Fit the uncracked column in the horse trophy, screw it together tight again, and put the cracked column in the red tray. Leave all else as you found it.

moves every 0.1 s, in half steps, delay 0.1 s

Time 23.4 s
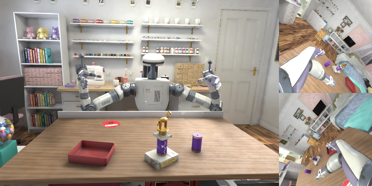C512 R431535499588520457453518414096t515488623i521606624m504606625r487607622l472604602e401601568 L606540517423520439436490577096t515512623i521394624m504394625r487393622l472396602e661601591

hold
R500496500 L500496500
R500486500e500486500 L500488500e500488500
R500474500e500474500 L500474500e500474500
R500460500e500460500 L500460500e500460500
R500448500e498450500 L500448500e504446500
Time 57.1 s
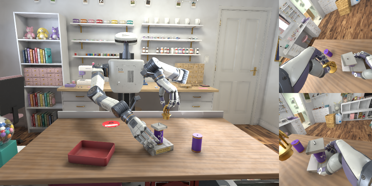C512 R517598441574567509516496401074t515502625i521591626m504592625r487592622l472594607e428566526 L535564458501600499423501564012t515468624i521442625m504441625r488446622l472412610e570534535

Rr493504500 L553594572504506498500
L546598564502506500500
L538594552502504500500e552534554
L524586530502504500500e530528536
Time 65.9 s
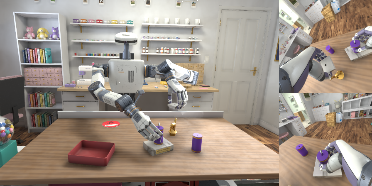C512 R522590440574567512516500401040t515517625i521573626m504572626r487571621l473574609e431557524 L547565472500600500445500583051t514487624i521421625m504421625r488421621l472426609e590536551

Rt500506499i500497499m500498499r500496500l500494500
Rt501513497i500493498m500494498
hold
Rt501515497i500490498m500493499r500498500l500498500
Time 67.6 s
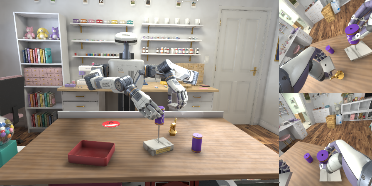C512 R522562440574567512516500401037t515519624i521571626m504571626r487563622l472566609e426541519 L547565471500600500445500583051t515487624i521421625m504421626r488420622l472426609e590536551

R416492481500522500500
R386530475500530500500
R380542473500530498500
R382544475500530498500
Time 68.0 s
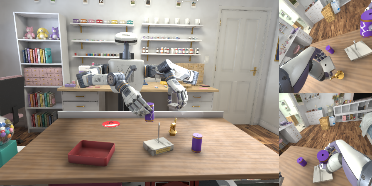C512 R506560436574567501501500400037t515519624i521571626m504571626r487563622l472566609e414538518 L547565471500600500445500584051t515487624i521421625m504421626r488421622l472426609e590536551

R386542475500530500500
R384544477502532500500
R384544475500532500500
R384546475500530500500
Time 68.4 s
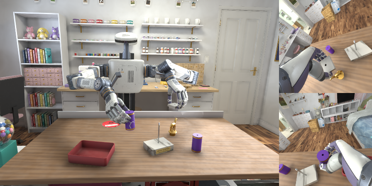C512 R484569430573566486481500402037t515519624i521571626m504571626r487563622l472566609e397542521 L547565472500600500445500583051t515487624i521421625m504421626r488421622l472426609e590536551

R384546473500530500500
R384542473500532500500
R388542475500532500500
R398538479500528500500
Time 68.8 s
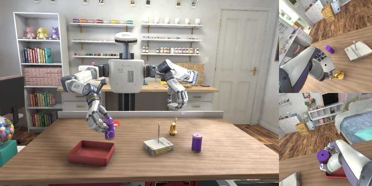C512 R462577425569566471461500408037t515519624i521571626m504571626r487563622l472566609e386546525 L547565472500600500445500583051t515487624i521421625m504421626r488421622l472426609e590536551

R416532481500522500500
R448518488500514500500
hold
hold
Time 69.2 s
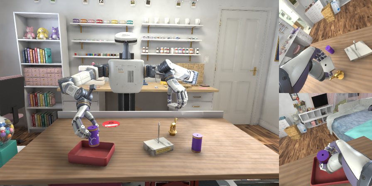C512 R448582421565566462450500414037t515519624i521571626m504571626r487563622l472566609e380550528 L547565471500600500445500583051t515487624i521421625m504421626r488421622l472426609e590536551

hold
hold
R500528500502500506500
R502554500502500510500
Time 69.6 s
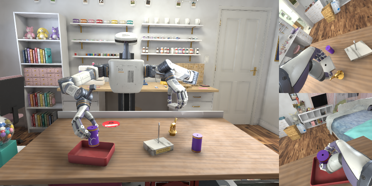C512 R448582421565566462449500414037t515519624i521571626m504571626r487563622l472566609e380550528 L547565472500600500445500583051t515487624i521421625m504421626r488421622l472426609e590536551

R502570500504500510500
R502560500502500508500
R500542500502500506500
R500526502 Lt500479497i501511499
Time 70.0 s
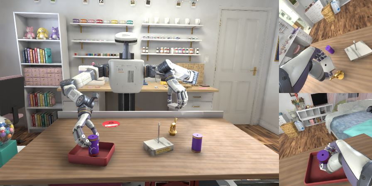C512 R448594421560571463450498414037t515519624i521571626m504571626r487563622l472566609e383553528 L547565471500600500445500583051t515487624i521421625m504421626r488421622l472426609e590536551

R502510500
hold
R500504500
L500500500
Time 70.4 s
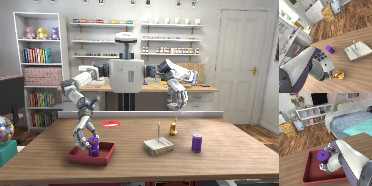C512 R448596421560571464450498414037t516519624i522571626m504571626r487563622l472566609e384555528 L547565472500600500445500583051t515487625i522421626m504421626r488421622l472426609e590536551

hold
Rt500510499i499494499m500496499
R500502500t499500500i500500501m500499500
Rt500498500i500502500m500502500r500502500l500502500
Rt500496500i500504500m500505500r500505500l500505500
Rt500493499i500509499m500511499r500514500l500513500
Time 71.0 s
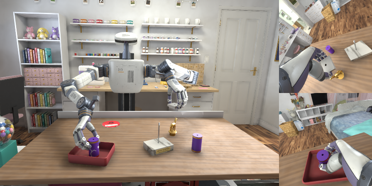C512 R448596422560571464450498414040t516517625i521572626m504572626r487563622l472566609e384555528 L547565472500600500445500583051t515487625i522421626m504421626r488421622l472426609e590536551

Rm500509499r500512500l501513500
Rt499498500m500505500r500512500
Ri500501500r500507500l500506500
R500498500t500502501m500499500
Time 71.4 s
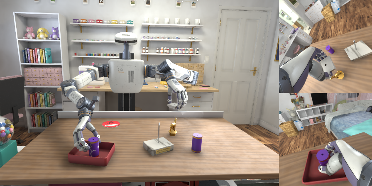C512 R448597422560572464450498414055t516511624i521581625m504581625r487576622l473580609e384555528 L547565472500600500445500583051t515487625i522421626m504421626r488421622l472426609e590536551

hold
Rt500501500
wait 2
R488472508t500488500i500512500m500512500r500512500l501507499
R476440514t500482500i499517500m500518500r500517500l500513497
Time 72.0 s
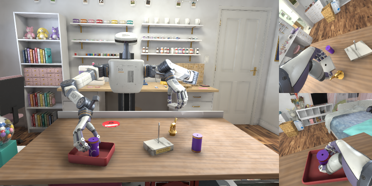C512 R448596422560572464450498414053t515513624i521581625m504581625r487581622l472583609e384555528 L547565472500600500445500583051t515487625i522421626m504421626r488421622l472426609e590536551

R470404518i500516500r500515500
R476392516r500509500
R486378510l500503499
R494380504l500503499
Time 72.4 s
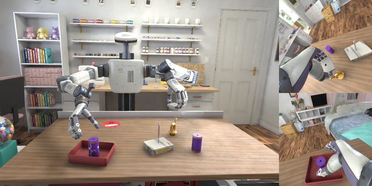C512 R443579424560571463449498414088t515495624i521598626m504598625r487598622l472596607e377548530 L547565472500600500445500584051t515487625i522421626m504421626r488421622l472426609e590536551

R500390500
R500408500
R500446500
Li499512498
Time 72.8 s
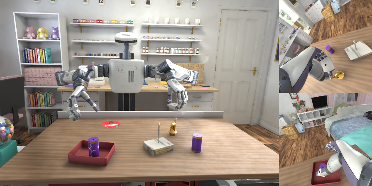C512 R443559425560572464450498414088t515495624i521599626m504598625r487599622l472598606e375538529 L547565472500600500445500583051t515487625i522421626m504421626r488421622l472426609e590536551

R500498498
hold
hold
hold
B500501501
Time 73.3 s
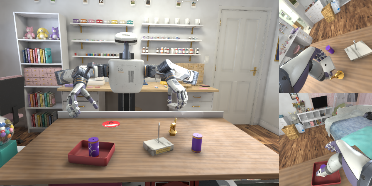C512 R443558425560572464450498414088t515495624i521599626m504598625r487599622l472598606e375537529 L547565472500600500445500583051t515487625i521421626m504421626r488421622l472426609e590536551

B500509509
B500524522
B500540537
B502551546
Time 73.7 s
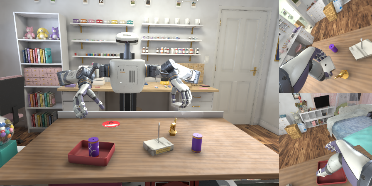C512 R455558424562571466453499412088t515495624i521599626m504598625r487599622l472598606e382537526 L557564475501600500442500581051t515487625i521421626m504421626r488421622l472426609e596536554

B504554550
B505549546
B504536534
B503520520
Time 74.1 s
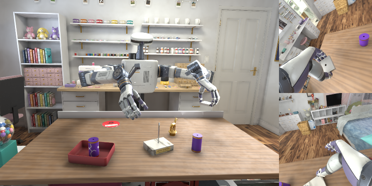C512 R506558424565572475465498406088t515495624i521599626m504598625r487599622l472598606e417537516 L600565488499600500431499573051t515487625i521421626m504421626r488421622l472426609e625536572

hold
hold
hold
R500500502
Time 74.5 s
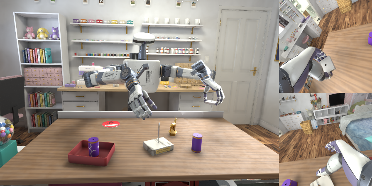C512 R511558424566572476467498406088t515495624i521599626m504598625r487599622l472598606e426537513 L604565490500600500430500571051t515487625i521421626m504421626r488421622l472426609e632536577

hold
hold
hold
hold
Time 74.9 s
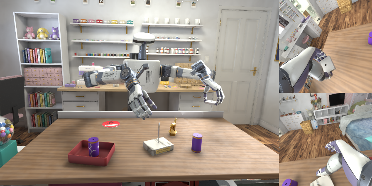C512 R512558424566572476467498406088t515495624i521599626m504598625r487599622l472598606e425537513 L605565491500600500430500571051t515487625i521421626m504421626r488421622l472426609e632536576

hold
hold
R525512507500498500500
R551526512500494498500 Lt502479496
